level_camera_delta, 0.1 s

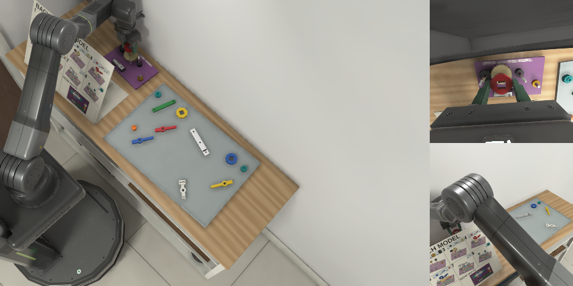R -195 1433 1001, 0 100 0, 72 0 -70, 48. Base. Camera 2376, 10 92 37, 99 -11 0

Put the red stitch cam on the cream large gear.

R500502500500500500490 B500500500
